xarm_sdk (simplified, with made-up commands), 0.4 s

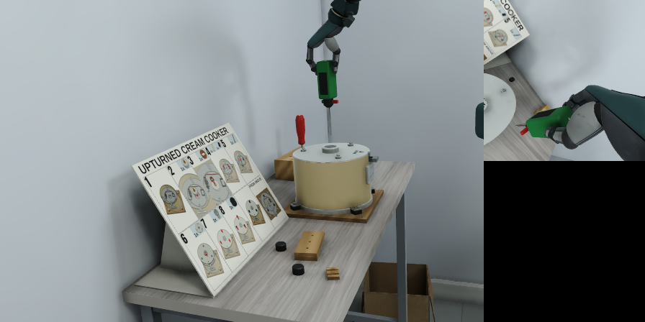R 187 -545 370, -27 -12 -95, 59 -80 -6, 33, tips 26 22 124, 22 73 126, 5 69 125. Base. Camera 1092 635 499, -44 -86 -25, -87 48 -10
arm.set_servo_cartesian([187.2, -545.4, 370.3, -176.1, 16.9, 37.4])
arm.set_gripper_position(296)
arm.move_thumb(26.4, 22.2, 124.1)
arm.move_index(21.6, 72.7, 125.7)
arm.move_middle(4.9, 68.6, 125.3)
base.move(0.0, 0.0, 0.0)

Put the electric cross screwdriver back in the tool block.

arm.set_servo_cartesian([181.9, -643.6, 347.8, -176.6, 16.1, 33.4])
arm.set_gripper_position(163)
arm.move_thumb(24.4, 64.2, 105.1)
arm.move_index(20.8, 48.1, 118.5)
arm.move_middle(5.0, 49.5, 116.9)
